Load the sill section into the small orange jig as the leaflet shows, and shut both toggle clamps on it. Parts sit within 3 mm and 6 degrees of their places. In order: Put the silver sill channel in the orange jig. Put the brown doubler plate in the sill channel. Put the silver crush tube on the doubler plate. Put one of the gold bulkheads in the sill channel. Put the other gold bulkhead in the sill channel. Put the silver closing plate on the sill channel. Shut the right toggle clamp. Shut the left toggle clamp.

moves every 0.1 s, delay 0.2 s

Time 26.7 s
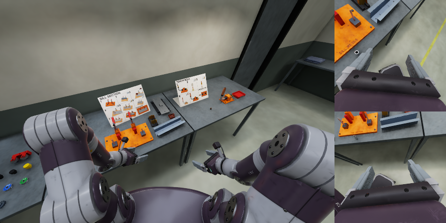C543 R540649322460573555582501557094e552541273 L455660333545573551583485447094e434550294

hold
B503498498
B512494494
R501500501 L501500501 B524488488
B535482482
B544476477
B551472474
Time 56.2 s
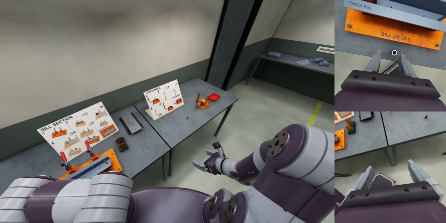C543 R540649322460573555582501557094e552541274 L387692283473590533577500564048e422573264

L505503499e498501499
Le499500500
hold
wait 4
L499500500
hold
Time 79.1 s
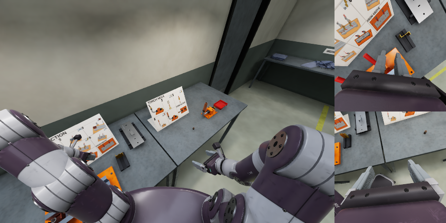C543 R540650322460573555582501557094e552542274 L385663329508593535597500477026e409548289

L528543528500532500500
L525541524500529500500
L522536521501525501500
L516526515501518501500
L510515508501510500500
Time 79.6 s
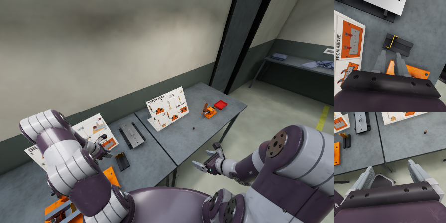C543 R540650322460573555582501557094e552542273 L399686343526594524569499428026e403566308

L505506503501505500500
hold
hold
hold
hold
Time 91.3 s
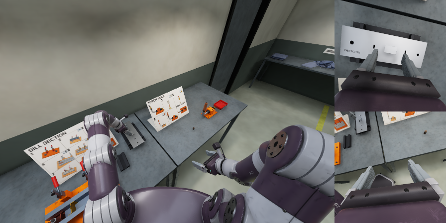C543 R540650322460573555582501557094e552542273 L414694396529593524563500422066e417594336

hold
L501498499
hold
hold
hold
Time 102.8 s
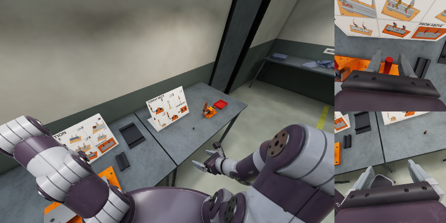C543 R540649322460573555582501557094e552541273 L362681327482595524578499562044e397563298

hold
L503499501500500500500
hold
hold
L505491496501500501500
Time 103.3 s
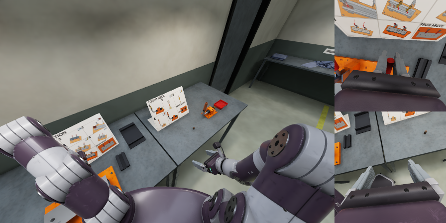C543 R540649322460573555582501557094e553541274 L361681327482595524578499562021e397563298

L507482490503500502500
L512475482504500503500
L515473476505500504500
L519477472505500504500
L521481469505500504500
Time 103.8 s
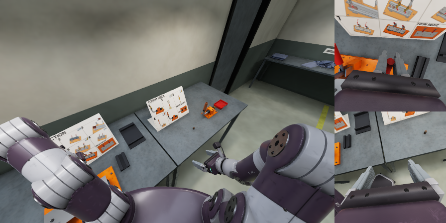C543 R540649322460573555582501557094e552541273 L364676323480594528579499562022e402558292

L522488468505500504500
L522493468505500505500
L521499468504500504500
L519502470504499504500e514501482
L516503475503499501500
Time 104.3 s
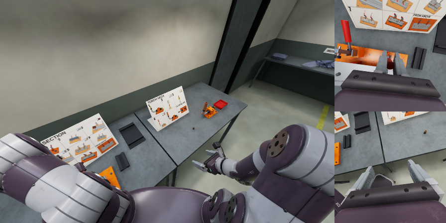C543 R540649322460573555582501557094e552541273 L375669309472588538579499562018e419555276

L511503480501499500500
L507500486
hold
hold
L502496492499500499524
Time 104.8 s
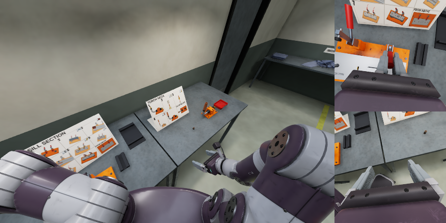C543 R540649321460573555582501557094e552541272 L381672301466584543578499562018e424558269

L502496492499500499500
hold
hold
L502496500
L505487495e503486497
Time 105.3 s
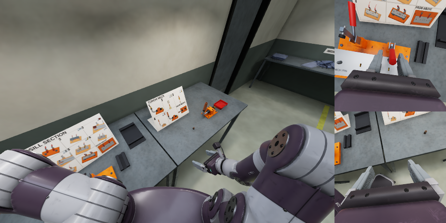C543 R540649322460573556582501557094e552541274 L381671300468585542578499562042e423557271

Re500500500 L507476490
L506467487499500499500
L493465490498500498504
L472468499497500496500
L454479508495500495500
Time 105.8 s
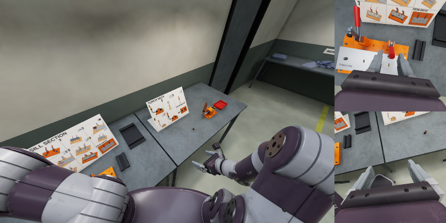C543 R540651322460573555582501557094e552543274 L383663296468585541578499562042e428549268

L444492513494500495500
L442504515494500496500
L444512513494500496500
L447520510495500496500
L450527508495500497500
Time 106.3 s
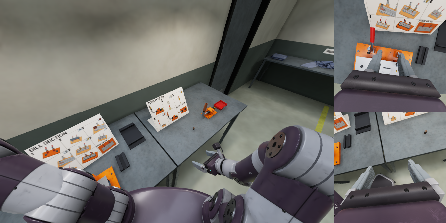C543 R540651322460573555582501557094e552542274 L362655299475591533578498562046e412543272

L458533506495500498500
L469536505496500499500
L481534505498499500500
L489531506
L494526506500500501500
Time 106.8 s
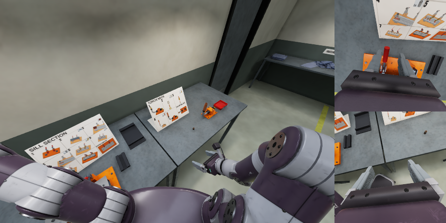C543 R540651322460573555582501557094e553542274 L338670303482595525579499562046e390560279

L497519505
L499511504500500501460
L500504502500500501460
L500500500500500500460
hold
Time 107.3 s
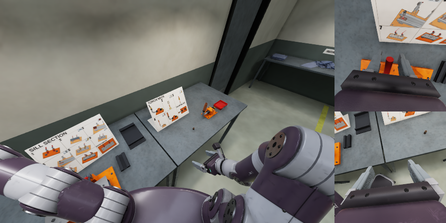C543 R540651322460573555582501557094e553542274 L335683306482596524579499562041e384570282

hold
hold
hold
L504492496502500501500
L507483490503500502500
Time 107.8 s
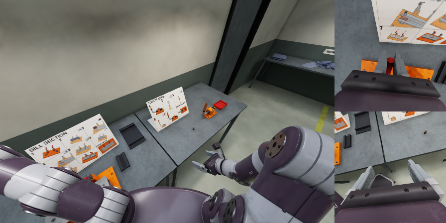C543 R540651322460573555582501557094e553542274 L334683306482596524579499562021e383571282

L512476482504499503500
L516473476505500504500
L519476471505500505500
L521482469505500504500
L522488468505500504500
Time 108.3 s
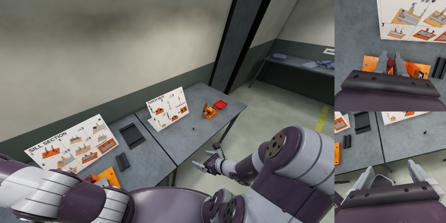C543 R540651322460573555582501557094e552542273 L339674298477592531579499562021e388563275

L522494468505500504500
L522500467504499503500
L522505468503499502500
L518506473501500501500
L512505480500500500500
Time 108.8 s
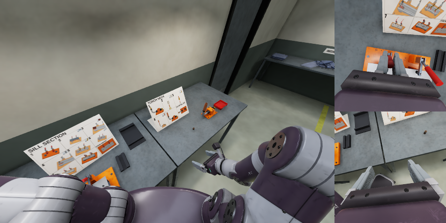C543 R540651321460573555582501557094e552542272 L350671284468586541579500562017e397557261

L505500488
hold
hold
hold
L502497492499500499524
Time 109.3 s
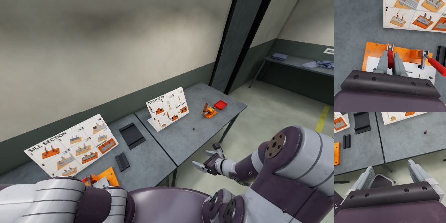C543 R540651321460573555582501557094e552542272 L354673279467584542578499562018e398559257

hold
hold
hold
L501499501
L505490498
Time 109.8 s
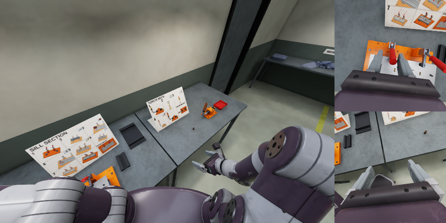C543 R540651322460573556582501557094e552542275 L354673279468585542578499562042e398559258

L509480491
L515471482
L520466476500500500540
L524469472500500500540
L525477471500500499540
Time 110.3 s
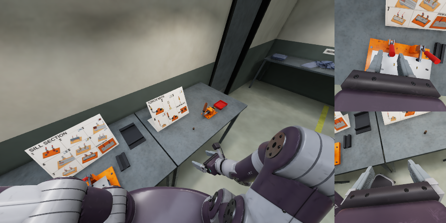C543 R540651322460573555582501557094e552542274 L358664273468585542578499562042e404553255

L520485477
L512491486
L506496494
hold
hold
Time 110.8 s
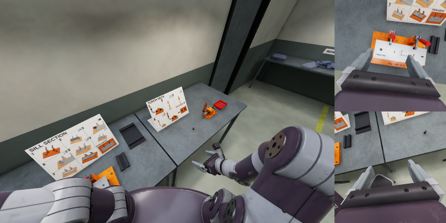C543 R540651322460573555582501557094e552542274 L367654262468585542578499562093e416544251

hold
hold
hold
hold
hold
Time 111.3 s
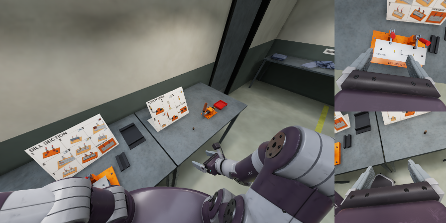C543 R540651322460573555582501557094e552542274 L368654262468585542578499562093e416544250

hold
hold
hold
hold
hold
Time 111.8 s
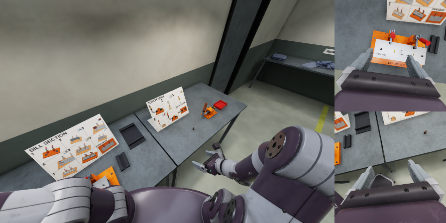C543 R540651322460573555582501557094e552542274 L368654262468585542578499562093e416544250

done
